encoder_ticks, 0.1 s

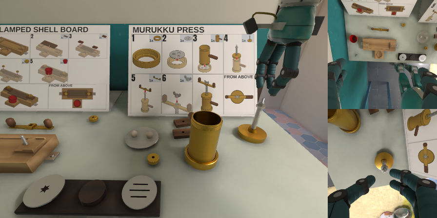R joints 77 55 -54 87 81 -97 54, 531 -229 147, 0 1 -100, 99 -15 0, 25, tips 0 -22 145, 12 21 146, -12 21 146. L joints 114 83 -69 82 -72 115 -60, 456 375 430, 0 0 -100, 0 -100 0, 126, tips 0 75 145, 12 -74 147, -12 -74 147. Torso joints 469. Base. Head 1 29. Camera 198 2 265, 88 2 -48, 2 -100 0
2924,2673,1437,3037,2974,950,2664,25,0,-22,145,12,21,146,-12,21,146,3343,2988,1263,2983,1231,3361,1365,126,0,75,145,12,-74,147,-12,-74,147,469,0,0,2048,2062,2375

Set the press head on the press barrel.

2923,2673,1436,3038,2972,951,2666,28,0,-23,146,12,21,146,-12,22,147,3342,2988,1263,2983,1231,3361,1364,126,0,75,145,12,-74,147,-12,-74,147,469,0,0,2048,2063,2375
